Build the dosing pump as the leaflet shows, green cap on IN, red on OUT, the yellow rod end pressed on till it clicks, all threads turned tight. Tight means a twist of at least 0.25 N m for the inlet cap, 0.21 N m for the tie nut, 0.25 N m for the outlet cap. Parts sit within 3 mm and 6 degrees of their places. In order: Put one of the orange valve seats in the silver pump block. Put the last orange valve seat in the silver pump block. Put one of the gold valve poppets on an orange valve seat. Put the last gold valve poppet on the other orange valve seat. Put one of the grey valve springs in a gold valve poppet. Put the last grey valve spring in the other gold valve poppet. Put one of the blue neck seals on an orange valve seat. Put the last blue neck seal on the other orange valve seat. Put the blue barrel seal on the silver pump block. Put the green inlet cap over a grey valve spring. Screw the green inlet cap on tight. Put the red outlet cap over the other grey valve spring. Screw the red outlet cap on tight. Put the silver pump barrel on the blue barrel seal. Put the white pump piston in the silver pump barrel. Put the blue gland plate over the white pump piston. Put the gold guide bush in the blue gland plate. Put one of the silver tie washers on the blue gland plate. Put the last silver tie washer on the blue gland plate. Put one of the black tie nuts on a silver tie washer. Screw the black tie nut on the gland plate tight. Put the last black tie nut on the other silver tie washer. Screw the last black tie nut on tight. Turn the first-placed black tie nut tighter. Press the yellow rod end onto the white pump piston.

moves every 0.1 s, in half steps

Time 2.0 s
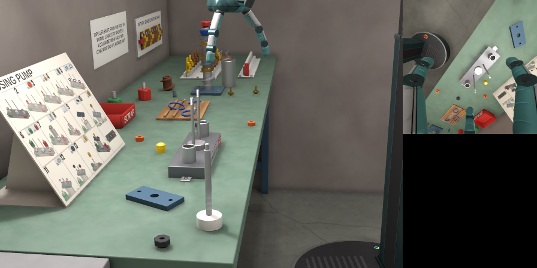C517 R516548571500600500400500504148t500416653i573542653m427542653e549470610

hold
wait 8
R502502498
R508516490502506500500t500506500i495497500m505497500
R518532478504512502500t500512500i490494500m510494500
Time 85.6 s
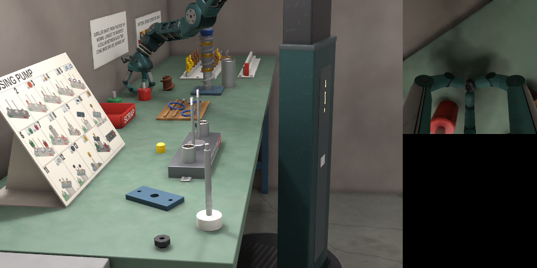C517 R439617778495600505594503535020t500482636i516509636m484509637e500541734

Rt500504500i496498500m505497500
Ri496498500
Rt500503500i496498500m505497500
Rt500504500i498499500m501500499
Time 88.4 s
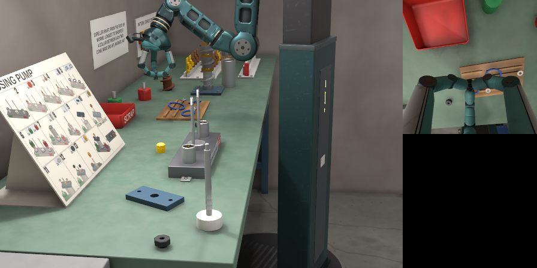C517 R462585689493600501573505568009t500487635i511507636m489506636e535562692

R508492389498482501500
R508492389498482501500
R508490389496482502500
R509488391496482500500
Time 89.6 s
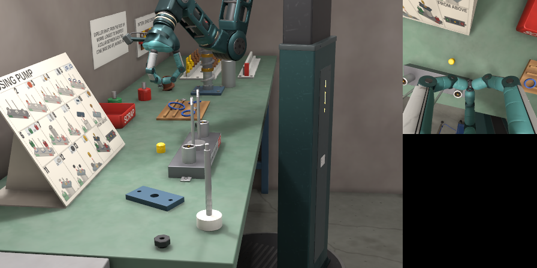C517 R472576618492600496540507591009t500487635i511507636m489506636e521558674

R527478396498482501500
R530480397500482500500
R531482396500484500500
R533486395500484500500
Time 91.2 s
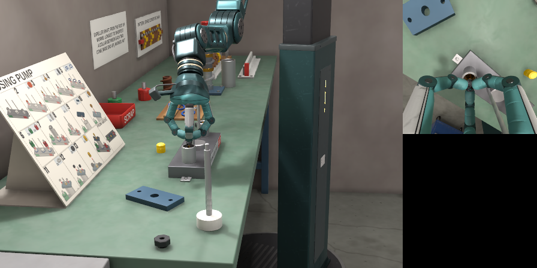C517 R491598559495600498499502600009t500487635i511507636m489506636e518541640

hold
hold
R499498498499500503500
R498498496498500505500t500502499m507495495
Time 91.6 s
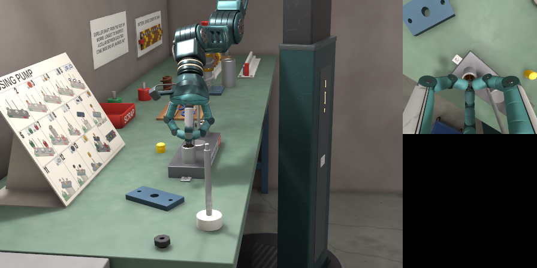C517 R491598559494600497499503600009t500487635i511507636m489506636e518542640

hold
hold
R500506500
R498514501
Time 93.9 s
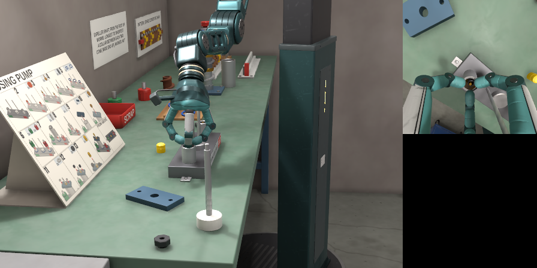C517 R490602559492600497499503600020t500482637i516509636m484509637e518542640

R501458502t500489500i510506500m491505500
R500432504502502495500t500486502i513507502m488507502
R499414512503504492500
R497404526504504494500i505503502
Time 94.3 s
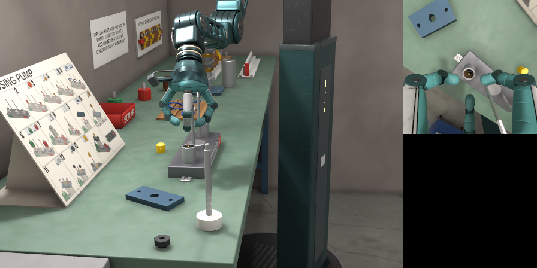C517 R490588560495600497501503600046t500468638i527516638m473515638e518541640

R498408541504504494500
R498424561505504493500t500499500
R498446579505504493500
R497470595505504496500
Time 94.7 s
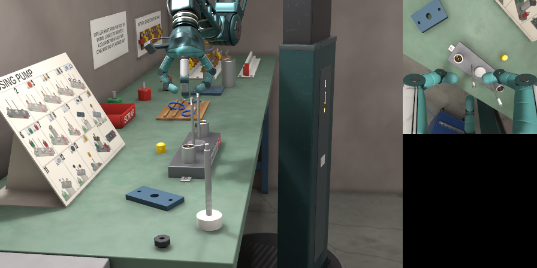C517 R490572572499600500504500600050t500466639i529517638m471517639e516544644

R497492604505504496500
R496510606505504496500
R496520606505504496500
R496526606505504496500
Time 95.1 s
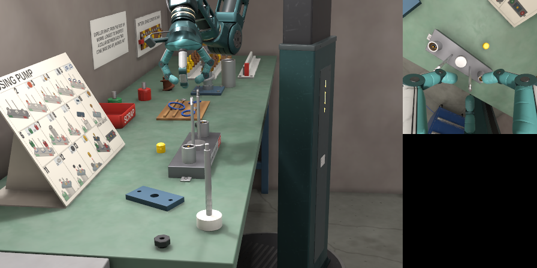C517 R490572595502600501507499600050t500466639i529517638m471517639e518552658

R495530605505504497500
R493532604505504497500
R494534601505504497500
R494534601
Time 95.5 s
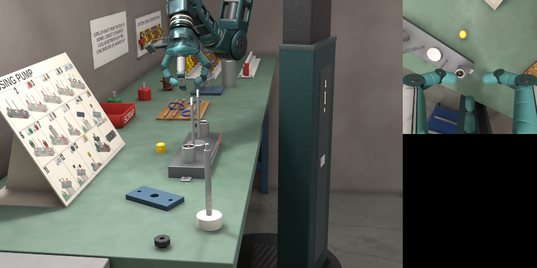C517 R488579617504600504510496599050t500466639i529517638m471517639e523559674

R494534601504504498500
R493534599504504500500
R494536601504504500500
R495538600504504498500
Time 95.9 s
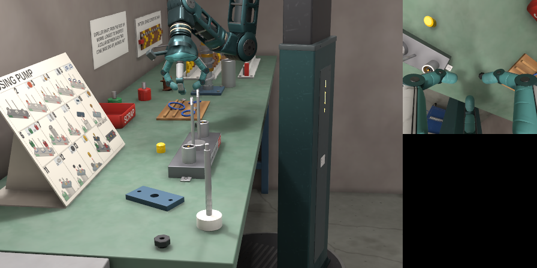C517 R487586639504600506512494599050t500466639i529517638m471517639e532562687

R495538600505504497500
R497538599506504499500
R499540598506504499500
R499540598
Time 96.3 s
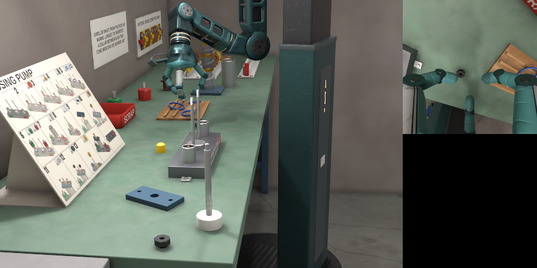C517 R487595661506599508515491598050t500466639i529517638m471517639e543562694

R498540597504502498500
R499540594
R500538587504500500500
R501532566
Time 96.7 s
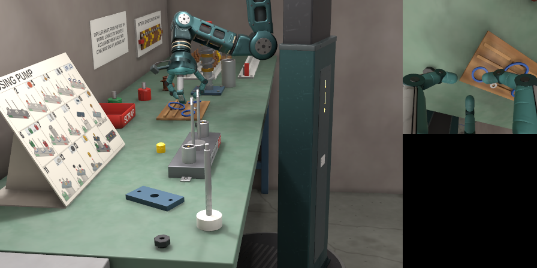C517 R487603682507599509516490598050t500466639i529517638m471517639e549561692

R499522543
R499512521
R499504507
hold
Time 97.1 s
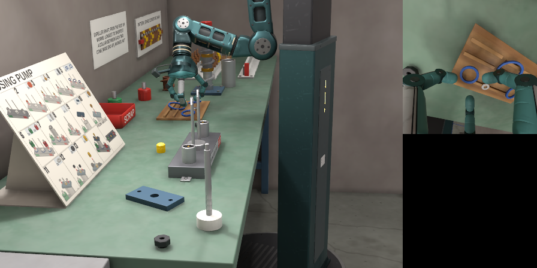C517 R487607687507599510516489598050t500466639i529517638m471517639e549561690

hold
R500510500
R503524501
R504534503502500499500
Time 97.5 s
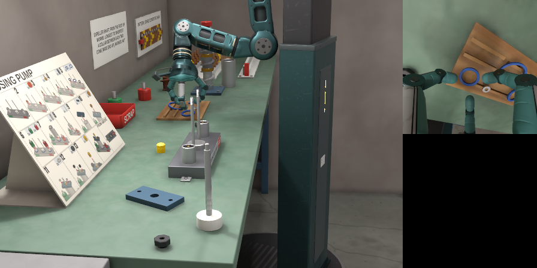C517 R487610688507599511516488598050t500466639i529517638m471517639e550561690

R504536503
R504530503
R504520503
R501510502
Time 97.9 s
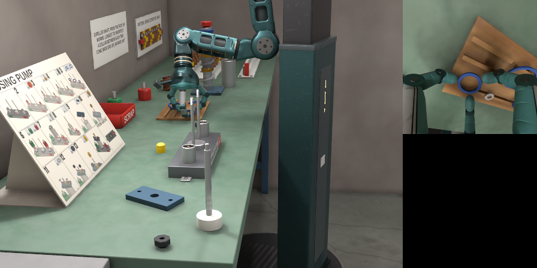C517 R488616688507599511516487598050t500466639i529517638m471517639e551561690

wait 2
R500500500t500503498i498499498m502499498
R500502500t500505498i496498498m504498498
hold
R500502500i497498499m503498499
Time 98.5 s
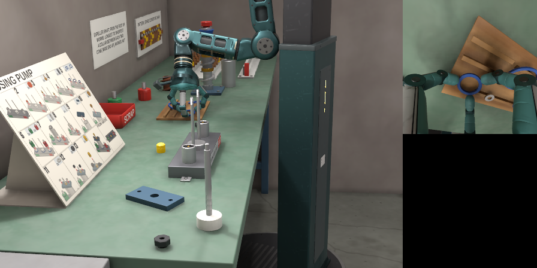C517 R488616688507599511516488598043t500470637i526515637m474515637e551561690

R500504500i495497500m505497500
hold
Rt500498500i499499499m501499499
Rt500501500i497498497m504498497
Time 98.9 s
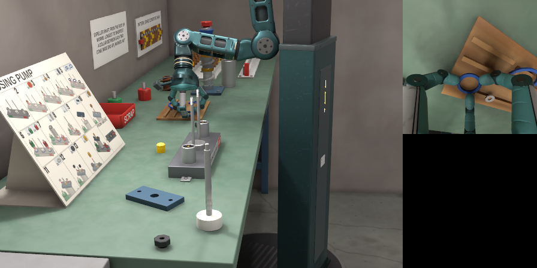C517 R488616688507599511516488598040t500470637i524514637m476514638e551561690

Rt500502499i495497496m505497495
Rt500506498i493496497m508495496
R500498500t500506497i492495497
R499488498i491495496m509494496
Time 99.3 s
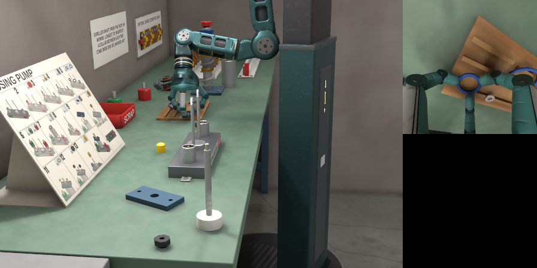C517 R488616688507599511516488598040t500470637i524514637m476514637e552561690

R497474495t500507497
R501470479499496498500i491494495m509494495
R508472461498492496500i491494495m509494495
R511472437496486497500
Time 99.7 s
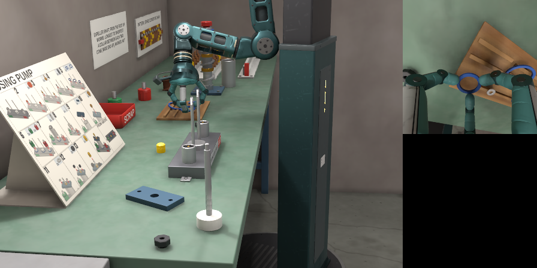C517 R488611684508599511513488598040t500470637i524514637m476514637e551561691

R514470415496482497500
R517472403496482497500
R517476398495482498500
R517480398495482498500i491494495m509493495
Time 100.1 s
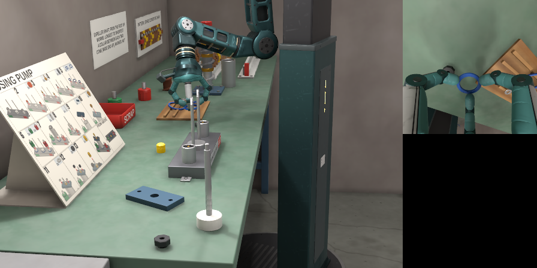C517 R491605664508599510499490599040t500470637i524514637m476514637e548561695

R516482396496480500500i491494495m509493495
R516486396494480501500i492494495m509493495
R516486396493480499500i492494495m508493495
R514486397493482499500i492494495m508493495
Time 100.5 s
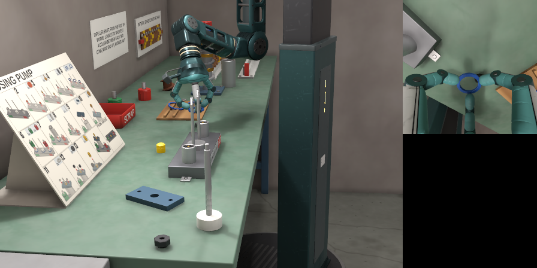C517 R495601642506599509484493598040t500470637i524514637m476514637e539562693

R514484395494482501500i492493495m508493495
R514482397495480503500i492493495m508493495
R513482403495480503500i492493495m508493495
R510486420496484502500i492493495m508493495
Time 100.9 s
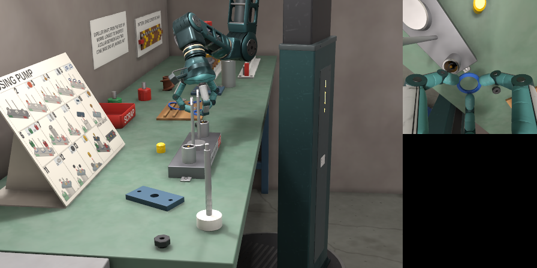C517 R498598620504600506470495595040t500470637i524514637m476514637e530561682

R509492440496490502500i492493495m508493495
R506506466498494501500i492493495m508492495
R501516488i492493495m508492495
R499512498i492493495m508492495
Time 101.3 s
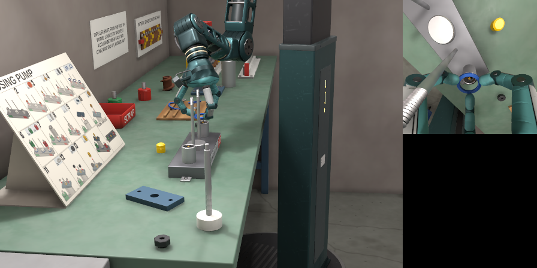C517 R499598611503600506465495594040t500470637i524514637m476514637e527560676

Ri492493495m508492495
Ri492493495m508492495
R500500500498500501500i492493495m508492495
Ri492493496m508492495
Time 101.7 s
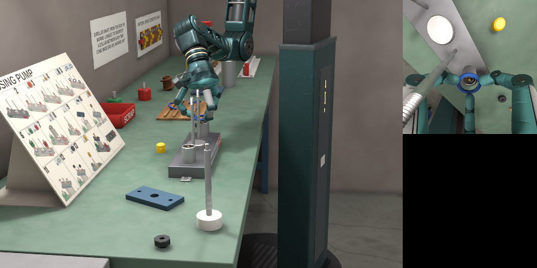C517 R499599611503600505465496594040t500470637i524514637m476514637e528560677

Ri492493496m508492495
Rt500508496i491492494m509491494
R498502501i490491493m510490493
R499504503497500499500t500509496i490491493m510490493
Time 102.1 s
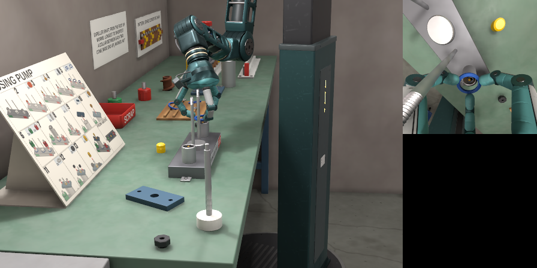C517 R499599611502600505465496594040t500470637i524514637m476514637e528560677

R499510503i490491493m510490493
R500514500i490491493m510490493
R500518500t500509495i490491493m510490493
R500522500i490491493m510490493
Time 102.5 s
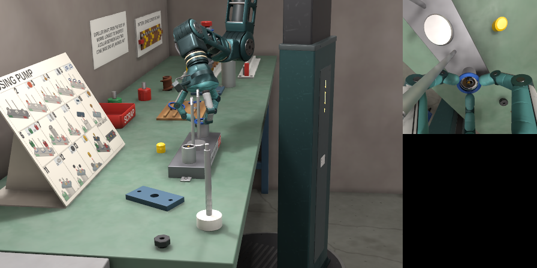C517 R499602611503600504465498594040t500470637i524514637m476514637e528560678

R501528502i490491493m510490493
R501536502t500508496i490491493m510490493
R501542502i490491493m510490493
R501542502i490491493m510490493
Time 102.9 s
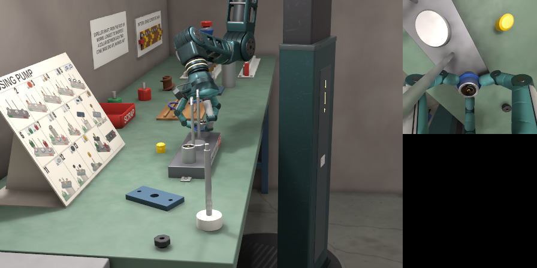C517 R499608611503600503465498594040t500470636i524514637m476514637e529561679

R501536502i490491493m510490493
R501528502i490491493m510490493
R501518502i490491494m510490493
Ri490491495m510490494
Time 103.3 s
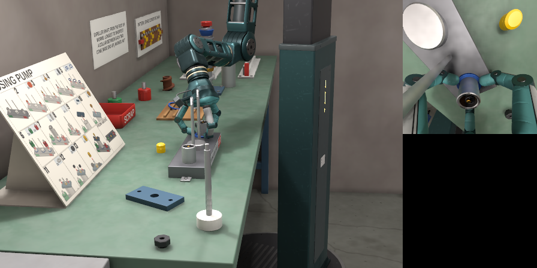C517 R499612611502600503465498594040t500470636i524514636m476514636e529561679

Ri490491495m510490494
Ri490491495m510490494
R499502498500500500500i490491495m510490494
Ri491491495m510490494
R499502498t500509496i491491495m510490494
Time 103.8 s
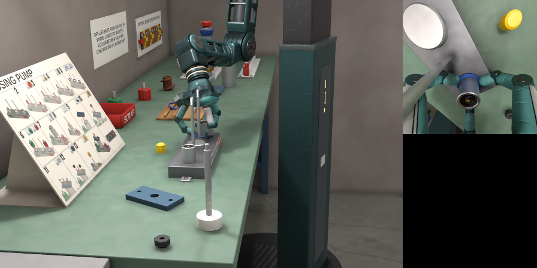C517 R499612611502600503465498594040t500470636i524514636m476514637e529561680

Ri491491494m510490493
R500500500i491491494m510489493
Ri491491494m510489493
Ri491491494m509489493
Ri491491494m509489493
Ri491492495m510491494
Rt500504498i496496498m504495497
Rt500499500i499500500m500500501
Ri501501500m499501500
Rt500498500i502501500m498501500
Rt500497500i503502500m497502500
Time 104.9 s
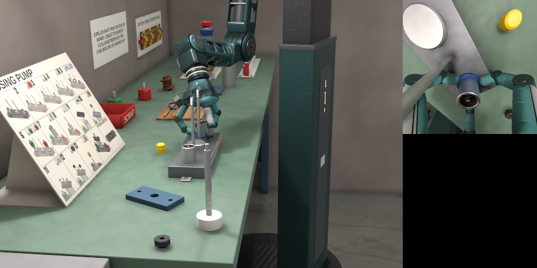C517 R499612611502600503465498594043t500468636i525514636m475514637e529561680

Rt500497501i504502501m496502500
Rt500499501
hold
R500502500
R501504502
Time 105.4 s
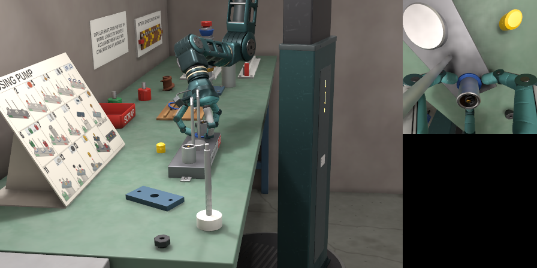C517 R499612611502600503465498594049t500467637i528516637m472516637e529561680

R501504502502500499500
hold
hold
R501486502i502501502m499501502
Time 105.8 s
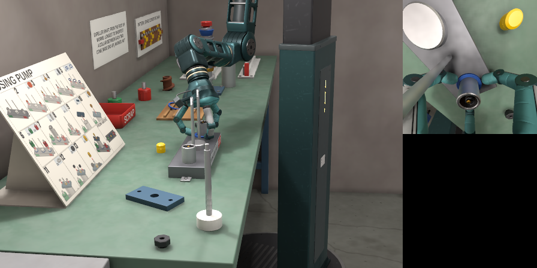C517 R499612611503600503465498594049t500467637i528516637m472516637e529561679

R501464502m499501501
R501434502501500502500t500499501
R501414506
R504406518500508500500
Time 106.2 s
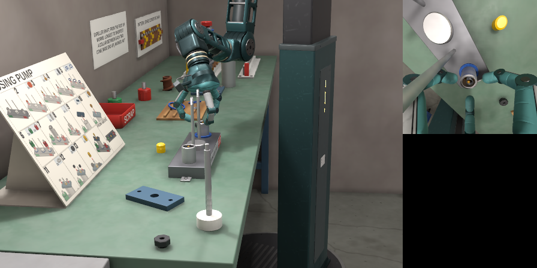C517 R500599612502600504465497594051t500466638i530517639m471517638e528560678

R507408532499516498500
R508426549501524497500
R510448566503528496500
R506474586503532496500
